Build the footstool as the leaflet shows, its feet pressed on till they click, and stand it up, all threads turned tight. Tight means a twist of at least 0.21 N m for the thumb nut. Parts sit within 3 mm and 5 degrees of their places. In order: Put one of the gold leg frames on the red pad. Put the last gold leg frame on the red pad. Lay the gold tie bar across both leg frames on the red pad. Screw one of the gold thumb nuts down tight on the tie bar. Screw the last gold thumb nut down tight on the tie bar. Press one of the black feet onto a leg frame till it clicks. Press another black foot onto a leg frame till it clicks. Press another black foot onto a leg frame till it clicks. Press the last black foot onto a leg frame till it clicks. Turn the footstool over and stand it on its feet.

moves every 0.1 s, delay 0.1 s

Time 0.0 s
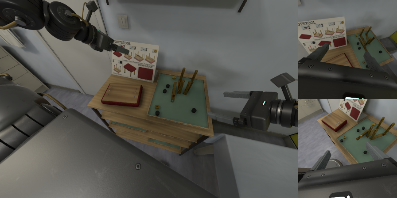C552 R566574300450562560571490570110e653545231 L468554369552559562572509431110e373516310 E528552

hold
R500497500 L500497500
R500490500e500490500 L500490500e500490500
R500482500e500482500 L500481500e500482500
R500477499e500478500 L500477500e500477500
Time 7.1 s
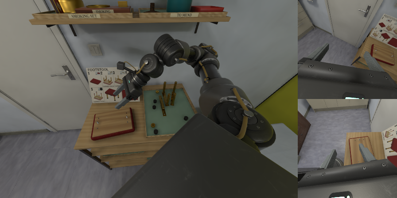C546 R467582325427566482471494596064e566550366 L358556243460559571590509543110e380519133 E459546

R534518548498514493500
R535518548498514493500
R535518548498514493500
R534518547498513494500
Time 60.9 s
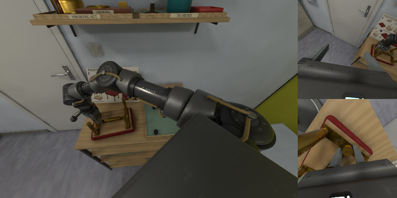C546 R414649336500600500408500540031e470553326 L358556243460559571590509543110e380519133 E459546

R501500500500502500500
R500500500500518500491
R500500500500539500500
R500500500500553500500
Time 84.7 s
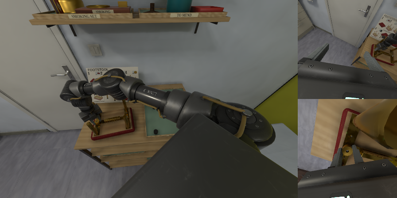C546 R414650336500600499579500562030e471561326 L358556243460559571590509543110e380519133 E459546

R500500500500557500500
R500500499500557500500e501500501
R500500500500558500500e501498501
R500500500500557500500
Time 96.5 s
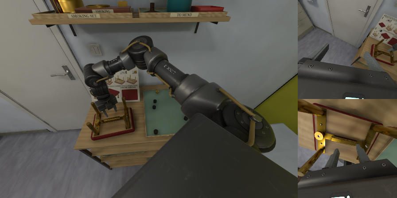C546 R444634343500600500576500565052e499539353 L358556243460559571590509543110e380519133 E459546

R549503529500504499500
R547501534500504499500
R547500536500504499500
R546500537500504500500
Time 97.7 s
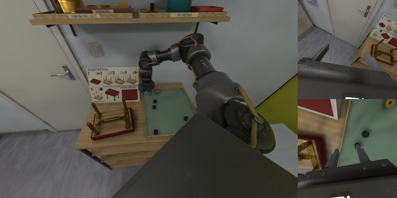C546 R500635385500600499585501552052e553541367 L358556243460559571590509543110e380519133 E459546

R529510546501504499500e500504500
R526513549500504499500e491509502
R522514551500504500500e482515503
R521515550501504500500e476523503
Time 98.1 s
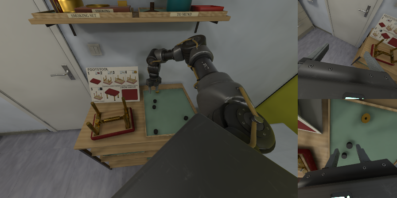C546 R513639404500600499588500547052e554543367 L358555243460559571590509543110e380519133 E459546

R520515544501503500500e470527502
R516512536500502500500e463526499
R511509525501502499500e467523497
R505505516e475518497
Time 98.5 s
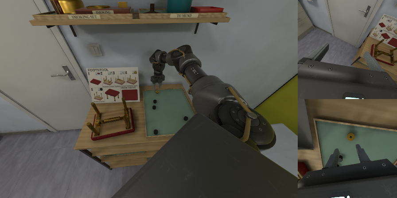C546 R521645422500600499590501543052e542554367 L358556243460559571590509543110e380519133 E459546

R501501508501501500500
R500500503
hold
hold
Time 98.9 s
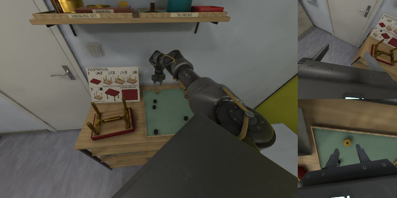C546 R523646427500600500591500542052e536558367 L358556243460559571590509543110e381519133 E459546

hold
R500505499
R500511499
R501520499
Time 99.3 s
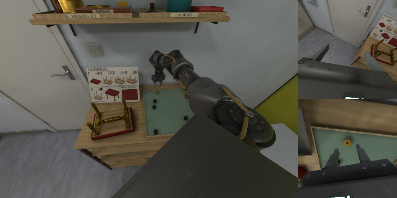C546 R522646426500600500591500542052e536559367 L358556243460559571590509543110e380519133 E459546

R500526499
R500528499
R499525500
R500518500
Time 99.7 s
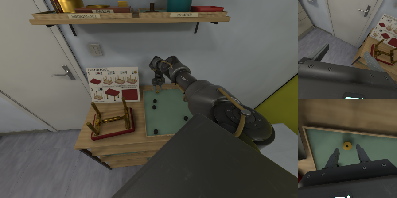C546 R523656426500600500591500542052e533566365 L358556243460559571590509543110e380519133 E459546

R500511500
R501505500
R500502500
hold
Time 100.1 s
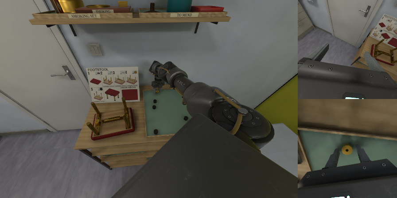C546 R523661426500600500591500542052e531572364 L358556243460559571590509543110e380519133 E459546

R500500500500500500460
R500500500500500500460
R500500500500500500460
hold
R500500500500500500463
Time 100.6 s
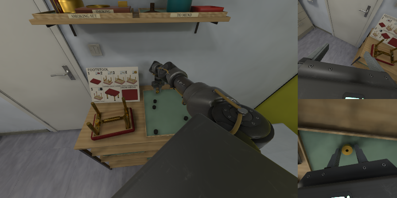C546 R523662426500600500591500542037e531572364 L358556243460559571590509543110e380519133 E459546

hold
hold
hold
R500497500
R500493500
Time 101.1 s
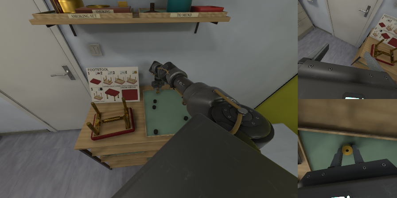C546 R523662426500600500591500542031e531572364 L358556243460559571590509543110e380519133 E459546

R498487497
R495483492
R489479484500499500500
R483477477499498500500
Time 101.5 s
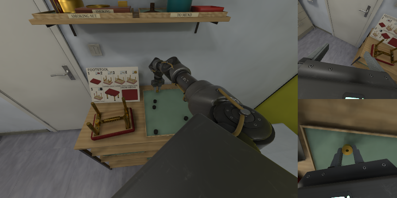C546 R521657424500600500591500542031e534566366 L358556243460559571590509543110e380519133 E459546

R476477469499497500500
R471479462
R468481459500498500500
R467482457500497500500
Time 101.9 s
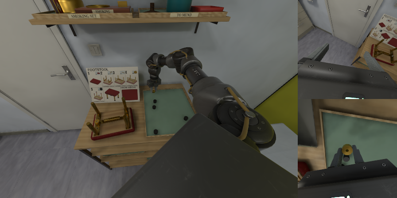C546 R511648411500600500590500545031e546555368 L358556243460559571590509543110e380519133 E459546

R467483457499497500500
R467483457499497500500e494485499
R467486456499497500500e488485499
R466488456499497500500e483486499
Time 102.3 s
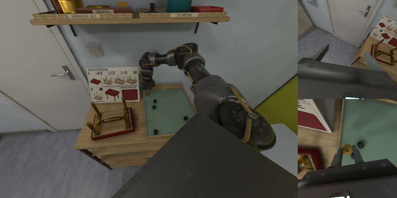C546 R498641394500600501588500548031e548550368 L358556243460559571590509543110e380519133 E459546

R466493455499497500500e480489499
R466496457e475492498
R466499456500498500500e471496497
R467501456500497500500e470499496
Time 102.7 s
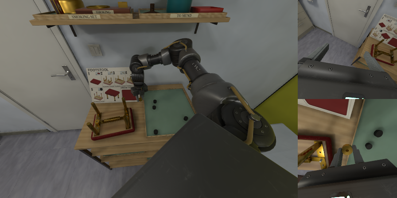C546 R484638376500600500586500551031e540545367 L358556243460559571590509543110e380519133 E459546

R466501455499497500500
R467502457499497500500
R469504460
R473507465500498500500
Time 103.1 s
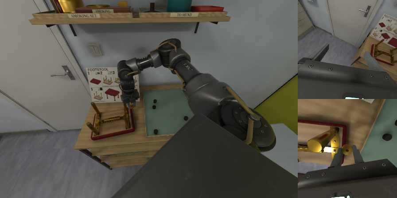C546 R470639358500600500584500555031e527545365 L358556243460559571590509543110e380519133 E459546

R480509474
R486510482500499500500
R494509491
R498507497
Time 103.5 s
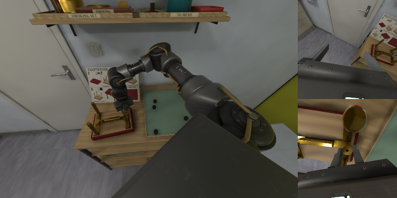C546 R463642348501600500583499556031e517548362 L358556243460559571590509543110e381519133 E459546

R500504500
hold
hold
hold
R500500500500499501500
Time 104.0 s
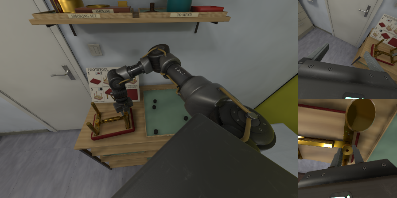C546 R463644348501600500583499556031e515550362 L358556243460559571590509543110e380519133 E459546

R501502500
R501504500
R500506500
R500506500
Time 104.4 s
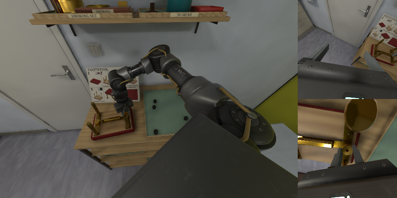C546 R463645348500600500582500557031e516550362 L358556243460559571590509543110e380519133 E459546

R500506499
R500500500
hold
hold
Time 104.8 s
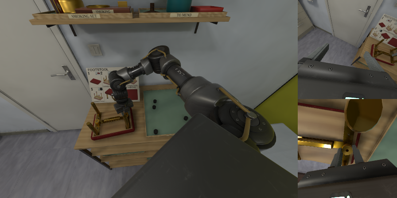C546 R463646348500600500582500557031e516551362 L358556243460559571590509543110e380519133 E459546

hold
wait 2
R500500500500501500500
R500501500500517500500
R500502500500537500500
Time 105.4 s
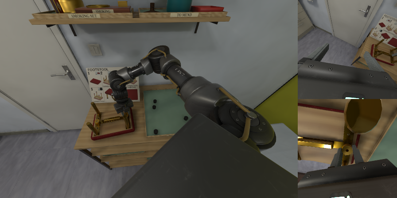C546 R463646348500600500584500555031e516551362 L358556243460559571590509543110e380519133 E459546

R501502500500550500500
R501503500500553500500
R500502500500554500500
R500502500500554500500
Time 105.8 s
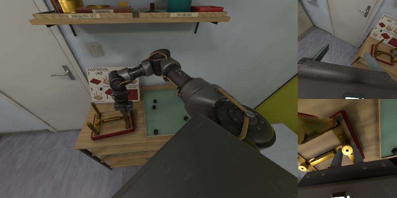C546 R463646348500600500600500491031e517555363 L358556243460559571590509543110e380519133 E459546

R500502500500554500500
R500502500500554501500
R500502500500554501500
R500502501499555500500
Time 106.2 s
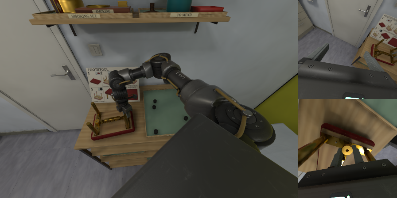C546 R463646348500600501567501425031e518559363 L358556243460559571590509543110e380519133 E459546

R500502501499555500500
R500503500500554500500
R500502500500554500500
R500502500500554500500
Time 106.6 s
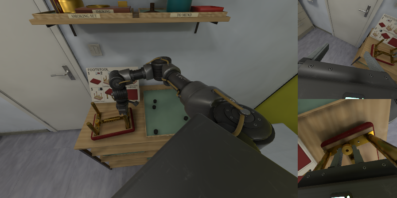C546 R463646348500600501497501400031e519563362 L358556243460559571590509543110e380519133 E459546

R500503500500553500500
R500503501500554500500
R500503501500551500500
R500503501500534500500
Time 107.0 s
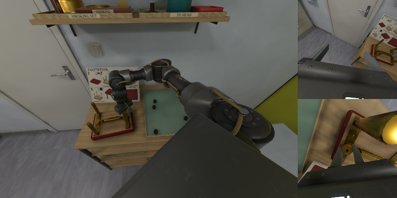C546 R463646348500600500430500429031e518565362 L358556243460559571590509543110e380519133 E459546

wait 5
R500502501
hold
R501502502
R501502501
R501502499
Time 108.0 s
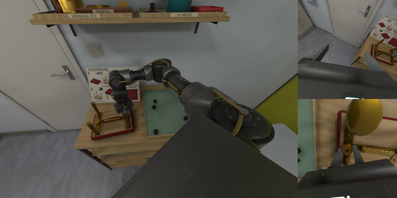C546 R463646348500600500417500444031e519565362 L358556243460559571590509543110e380519133 E459546

R500502499
R499502500
hold
R499502499
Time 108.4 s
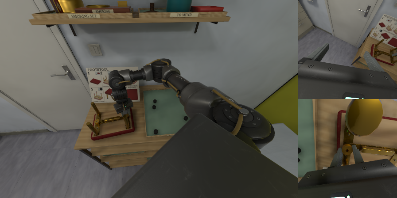C546 R463646348500600500417500444031e518565362 L358556243460559571590509543110e380519133 E459546

R499502500
R498502501
R499502501
R501502501
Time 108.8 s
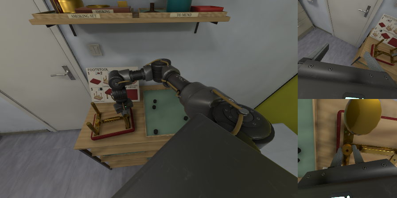C546 R462646348500600500417500444031e518565362 L358556243460559571590509543110e380519133 E459546

R501501500
R500500500
R499500500
R499501500
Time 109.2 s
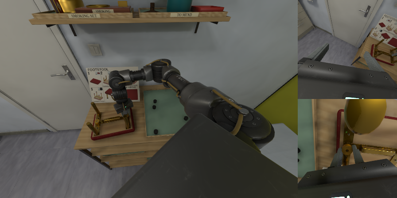C546 R462647348500600500417500444031e518566362 L358556243460559571590509543110e380519133 E459546

R500502500
R500502500
R500502500
R500502500501501500500
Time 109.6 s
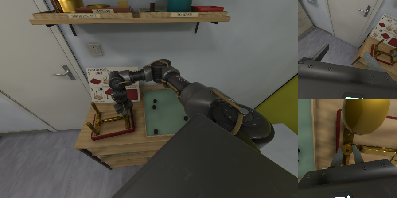C546 R462647348500600500417500444031e518566362 L358556243460559571590509543110e381519133 E459546

R500502500
R500502500
R500502500
R500502500
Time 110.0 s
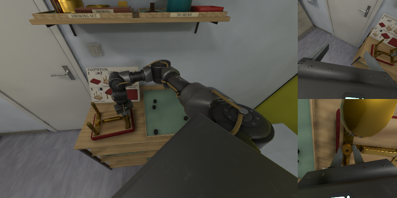C546 R462648348500600501417501445031e518567362 L358556243460559571590509543110e380519133 E459546

R500503500
hold
hold
hold
R500502500
hold
R500500500
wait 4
R500500500500500500510
R500500500500500500509
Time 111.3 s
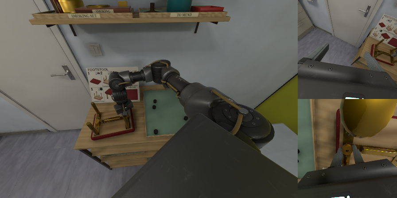C546 R462648348500600501417501445031e518567362 L358556243460559571590509543110e380519133 E459546

hold
hold
R500500500500495500500e498497500
R500500500500475500500e497478502
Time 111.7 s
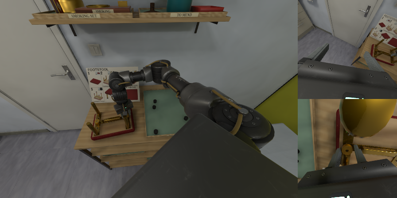C546 R462648348500600501417501445040e518567362 L358556243460559571590509543110e380519133 E459546

R500500500500454500500e495469502
R500499501500444500500e496474501
R500500500500442500500
R500500500500441500500
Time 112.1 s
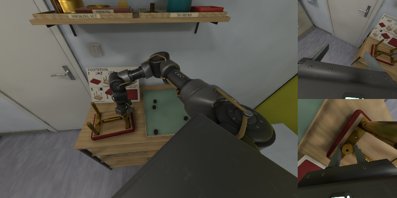C546 R462648348500600501465501406040e516558362 L358556243460559571590509543110e380519133 E459546

R500500500500442500500e498490500
R500500500500442500500
R500500500500441500500
R500499499500442500500e497489500
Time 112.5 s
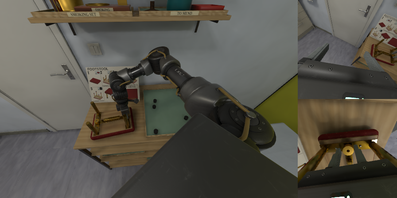C546 R462647348499600500545501411040e516553362 L358554243460559571590509543110e381518133 E459546

R500500500500441500500
R500500500500442500500
R501500500500441500500e497488499
R500499500500442500500
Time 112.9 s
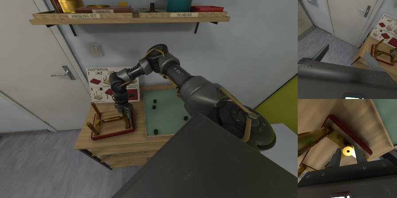C546 R462648348499600499596501472040e514550362 L358556243460559571590509543110e380519133 E459546

R501500500500442500500
R500500500500442500500e494488497
R500500500500441501500
R500499500500441500500
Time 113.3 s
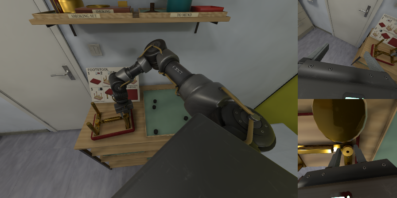C546 R462648348500600499586501552040e512545360 L358556243460559571590509543110e380519133 E459546

R501500499500442500500
R500500500500442500500e498496499
R501500500500441500500e500501500
R501500500500441500500e500501500
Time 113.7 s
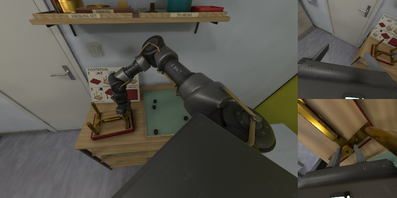C546 R462648348501600499521501598040e510542359 L358556243460559571590509543110e380519133 E459546

R501500500500442500500
R500500500500442500500e498498499
R500500500500442500500e501503501
R500500500500441500500
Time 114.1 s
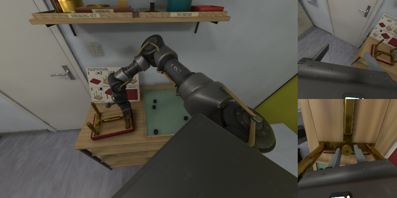C546 R462648348501600500442501582040e509541359 L358555243460559571590509543110e381519133 E459546

R500500501500442500500e500501500
R500500501500442500500
R500500500500447500500
R500499500500466500500
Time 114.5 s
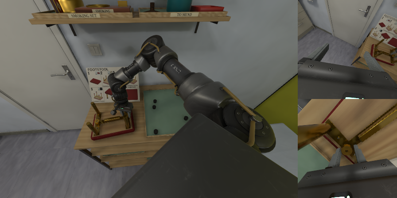C546 R462648348501600501401501514040e509541359 L358556243460559571590509543110e380519133 E459546

hold
hold
R500500500500500500485
hold
hold
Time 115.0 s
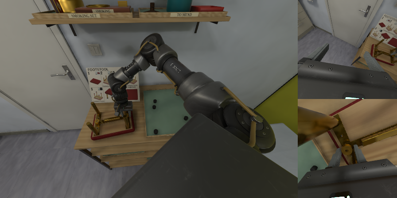C546 R462648348501600501400501493040e509540358 L358556243460559571590509543110e380519133 E459546

hold
hold
hold
R499500500500506500500
R499500500500525500490
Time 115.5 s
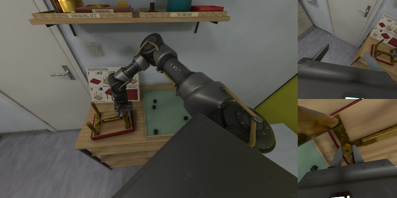C546 R462648348501600501400501493031e508540358 L358555243460559571590509543110e380519133 E459546

R499500500500545500500
R499500499500555500500
R499500499500558500500
R498500500500557500500
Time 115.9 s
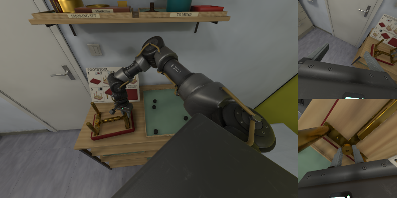C546 R463648348501600500410501543031e510543359 L358555243460559571590509543110e380519133 E459546

R498500500500558500500
R498500500500558500500
R498500500500558501500
R498500500500558501500
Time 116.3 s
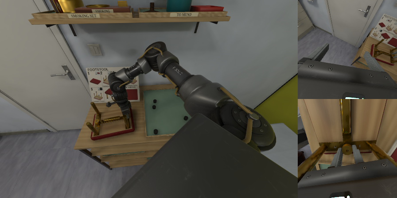C546 R463648348502600499468501595031e513548361 L358555243460559571590509543110e380519133 E459546

R498500500500558500500e504509502
R497500501500558500500
R498500501500558501500
R498500501501558501500
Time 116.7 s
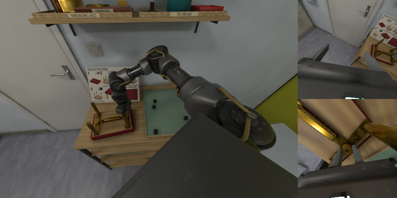C546 R463648348501600498546501589031e515552362 L358555243460559571590509543110e380518133 E459546

R498500501501558500500e504508500
R499500501500558500500e501499501
R499500501500557500500
R500500501500558500500e501501501
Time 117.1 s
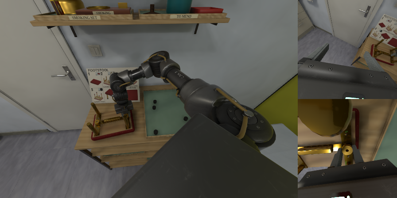C546 R462650348499600499596501529031e516556362 L358556243460558571590509543110e380519133 E459546

R500500501500557500500e499496500
R500500501500557500500
R501500501500557500500e500502500
R501500501500557500500e499498500
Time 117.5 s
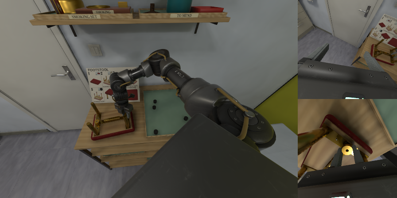C546 R462649348499600499587501450031e516556362 L358556243460559571590509543110e380519133 E459546

R502500501500557500500
R502500501500557500500e498498500
R502500500500558499500
R502500500500558499500e498498499
